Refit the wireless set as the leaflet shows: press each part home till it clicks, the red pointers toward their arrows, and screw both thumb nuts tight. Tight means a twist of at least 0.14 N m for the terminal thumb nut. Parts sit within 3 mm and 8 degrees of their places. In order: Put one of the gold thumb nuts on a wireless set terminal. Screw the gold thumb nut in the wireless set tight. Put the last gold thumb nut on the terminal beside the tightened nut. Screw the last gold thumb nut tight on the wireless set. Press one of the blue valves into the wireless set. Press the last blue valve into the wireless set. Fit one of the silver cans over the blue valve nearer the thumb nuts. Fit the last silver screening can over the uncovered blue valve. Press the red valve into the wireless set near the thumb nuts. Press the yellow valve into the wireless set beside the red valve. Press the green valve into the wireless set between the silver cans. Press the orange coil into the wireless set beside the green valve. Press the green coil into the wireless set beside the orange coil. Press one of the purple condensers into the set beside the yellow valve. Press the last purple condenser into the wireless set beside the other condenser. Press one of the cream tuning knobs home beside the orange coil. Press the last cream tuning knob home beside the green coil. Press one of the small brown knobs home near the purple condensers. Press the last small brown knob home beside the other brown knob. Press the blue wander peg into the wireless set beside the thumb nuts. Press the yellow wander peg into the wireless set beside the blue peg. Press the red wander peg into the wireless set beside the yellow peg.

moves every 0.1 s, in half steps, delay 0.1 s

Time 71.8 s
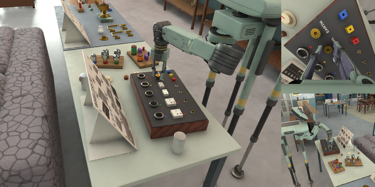C536 R528655503500600500599500483031e577592427

R500500500500376500500e498504499
R500500500500376500500e502498499
R500500500500378500500e500500500
R500500500501378498500e498502499
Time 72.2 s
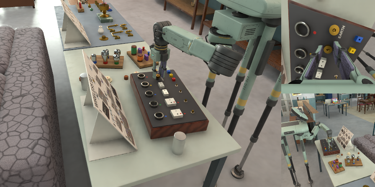C536 R528655503500600500575500566031e577592427

R500500500501376498500e502496501
R500500500500378500500e502500499
R500500500500376500500e504494501
R500500500500378500500e500500500
